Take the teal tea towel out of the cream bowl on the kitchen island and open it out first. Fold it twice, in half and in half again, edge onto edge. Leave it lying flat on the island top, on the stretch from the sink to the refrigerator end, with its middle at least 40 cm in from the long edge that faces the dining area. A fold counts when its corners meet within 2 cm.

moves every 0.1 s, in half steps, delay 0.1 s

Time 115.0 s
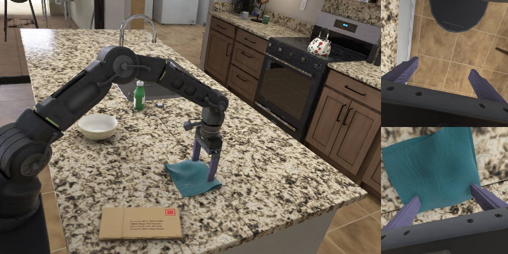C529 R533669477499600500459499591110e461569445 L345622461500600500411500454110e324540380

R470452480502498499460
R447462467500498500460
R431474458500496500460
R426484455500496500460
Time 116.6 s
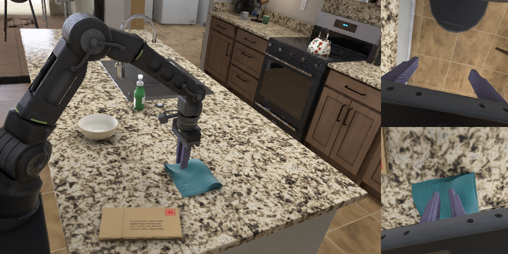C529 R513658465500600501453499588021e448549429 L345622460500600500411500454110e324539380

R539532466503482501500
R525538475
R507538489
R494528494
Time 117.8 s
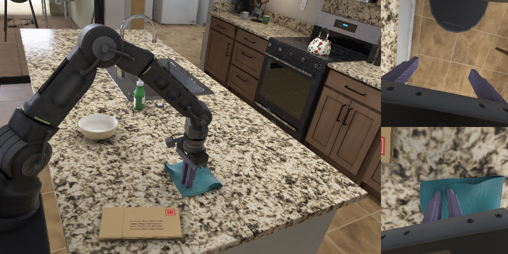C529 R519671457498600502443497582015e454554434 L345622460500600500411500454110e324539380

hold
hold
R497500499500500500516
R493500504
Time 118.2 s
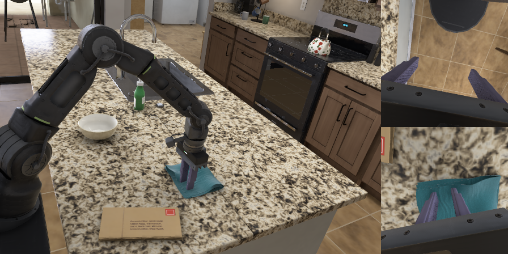C529 R519671457498600502443497582030e454554434 L345622460500600500411500454110e324539380

R491500509500500500523
R489500512
R487500513500500500523
R487500513
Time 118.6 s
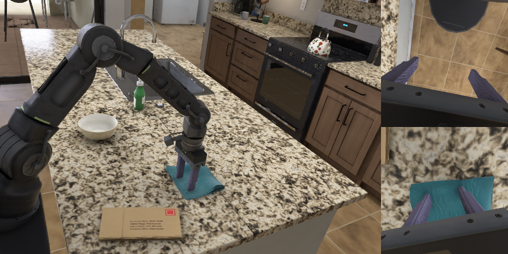C529 R517671459498600502443497582062e453554434 L345622460500600500411500454110e324539380

R488500515500500500524
R488498515
R488498515503500501524
R487500513
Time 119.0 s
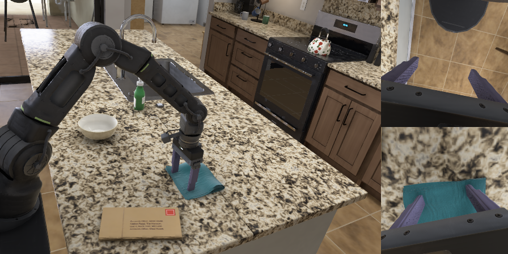C529 R515671463499600502443498582095e452554434 L345622460500600500411500454110e324539380

R487500513500500500500
R488500515
R488500515
R490498508
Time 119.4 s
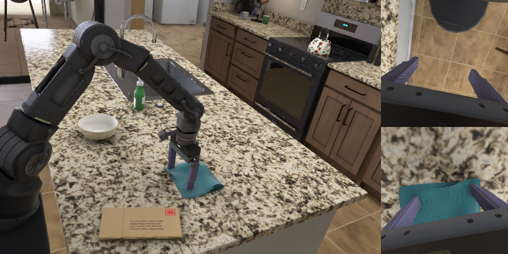C529 R513671466499600502443498582110e452553435 L345622460500600500411500454110e324539380

R494500502
R497502499499500498500
R499502498497500497500
hold
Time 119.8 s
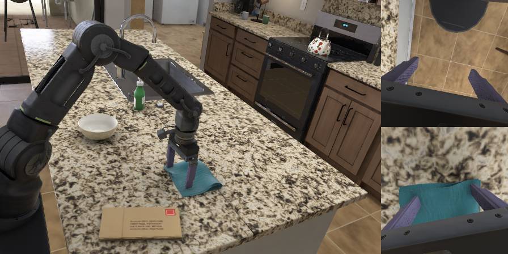C529 R512671467499600501443499582110e451553435 L345622460500600500411500454110e324539380

hold
R497500499
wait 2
R499488498
R499474498
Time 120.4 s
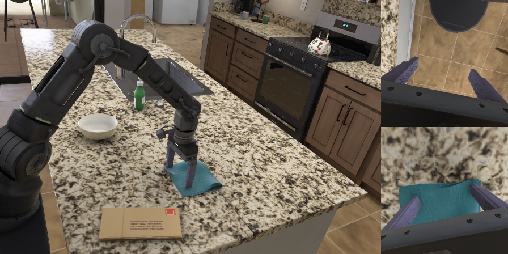C529 R512671467500600500443500582110e451553435 L345622460500600500411500454110e324539380

R500458500
R507448502500500500460
R531450511500504500460
R556460522501510502460
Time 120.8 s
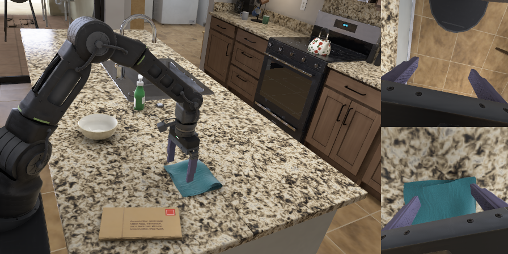C529 R512663467500600500443500582110e449551432 L345622460500600500411500454110e324539380

R573476530501512502500
R582486536500512500500
R569492530499510498460
R551494519501508497460
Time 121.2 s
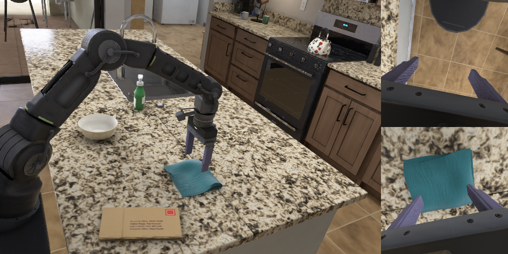C529 R527657474499600500450500587092e456560441 L345622460500600500411500454110e324539380

R526494508502504499460
R507496502502502499460
R500498500501500497460
R499498498499500498460
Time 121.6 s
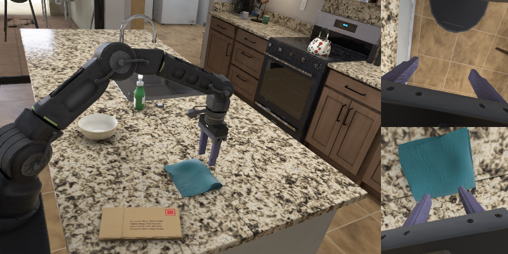C529 R534657477499600500454499589056e460566444 L345622460500600500411500454110e323539380

R499498498500500500468
hold
hold
hold
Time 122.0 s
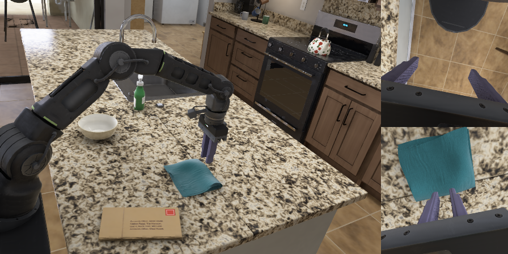C529 R535657477499600500454500589020e460566444 L345622460500600500411500454110e324539380

R500502494500500500540
R505508490500500500540
R508516487500498500540
R512522485499498498540
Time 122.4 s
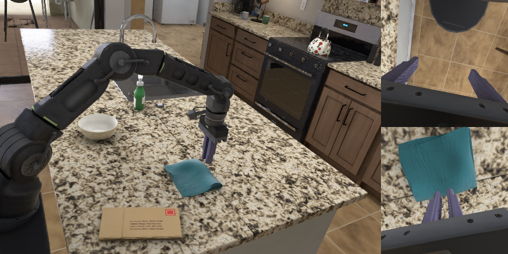C529 R535658476499600500454500589015e461566444 L345622460500600500411500454110e324539380

R508526487499498498540
R506526492502498499540
R503524495502500499540
R499522496500502500540
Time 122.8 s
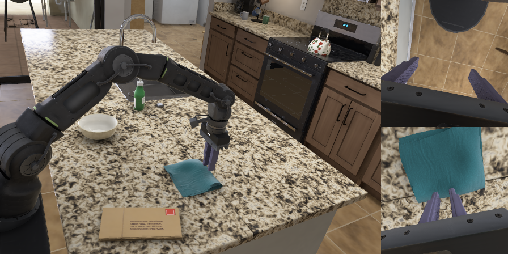C529 R537664474500600500452500588027e462569444 L345622460500600500411500454110e324539380

R495520497500504500540
R494518496500508500540
R494516496500506500540
R497514497500504500532
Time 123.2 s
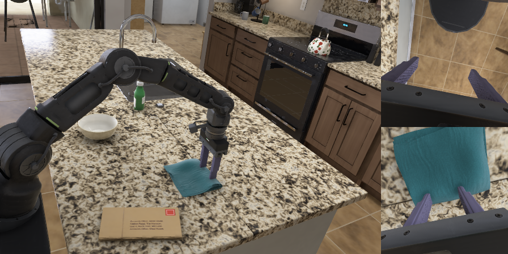C529 R537669473500600500455500589063e463570445 L345622460500600500411500454110e324539380

R497510499
R497508499
hold
hold
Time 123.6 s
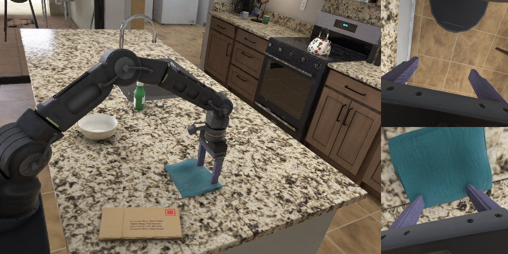C529 R536670474500600500457500590094e463571446 L345622460500600500411500454110e324539380

hold
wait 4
R498494494
R498476494
R497456497
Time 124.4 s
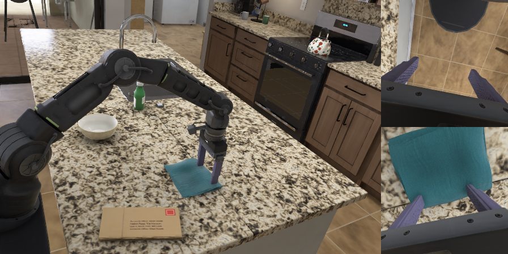C529 R536670473500600500457500590095e463570446 L345622460500600500411500454110e324540380

R494438496502500499515
R478430490
R460430486500498500500
R441436480
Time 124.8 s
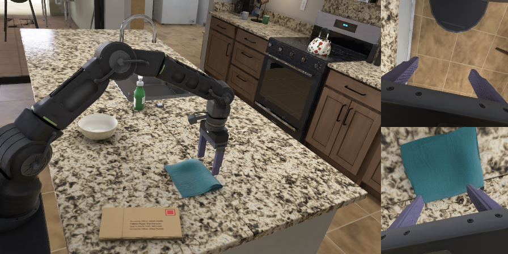C529 R535658473500600501457499590095e459564442 L345622460500600500411500454110e324539380

R426444474500496500500
R419446472
R422448473498498501500
R436458477499498503500
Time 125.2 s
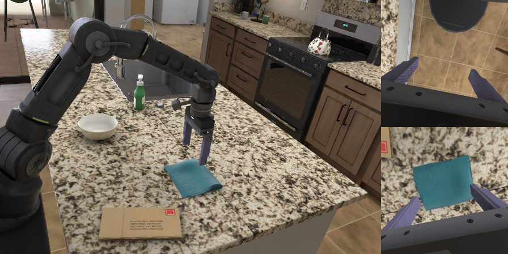C529 R520645468501600501455499589110e449549430 L345622460500600500411500454110e324539380

R454470484499498503500
R475484489
hold
hold
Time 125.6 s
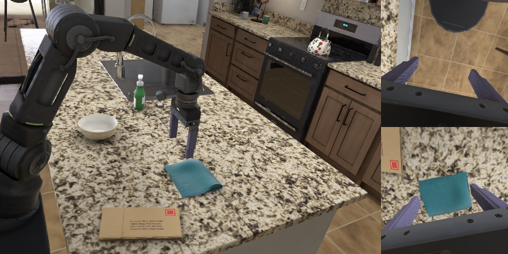C529 R510639465500600500454500589110e444544419 L345622460500600500411500454110e324539380

hold
R481490494
R460478488
R437466481
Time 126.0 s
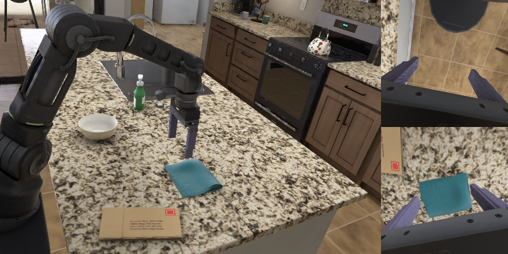C529 R508638464500600500454500589110e443543417 L345622461500600500411500454110e324539380

R421460478
R416458475
R416456475
R416456475
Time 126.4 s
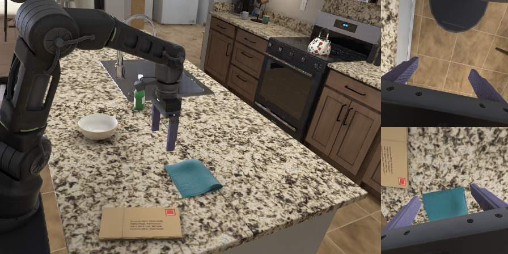C529 R493630460500600500454500589110e436540400 L345622460500600500411500454110e324539380

R418458475
R432466478
R451476485
R474486492
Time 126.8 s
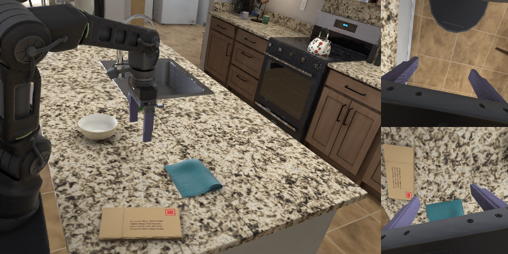C529 R476622455501600500454500589110e429540386 L345622460500600500411500454110e324540380

hold
hold
hold
hold
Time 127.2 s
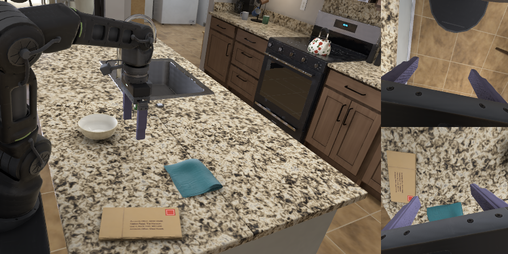C529 R473620454500600500454500589110e428540384 L345622460500600500411500454110e324540380

hold
hold
hold
hold
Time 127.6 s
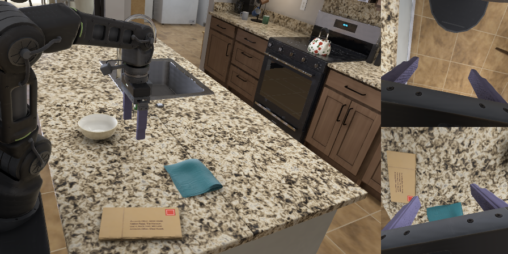C529 R473620454500600500454500589110e428540384 L345622460500600500411500454110e324539380

hold
hold
hold
hold
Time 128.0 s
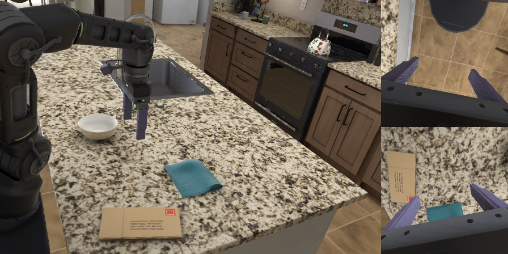C529 R473620455500600500454500589110e428540384 L345622460500600500411500454110e324539380

done
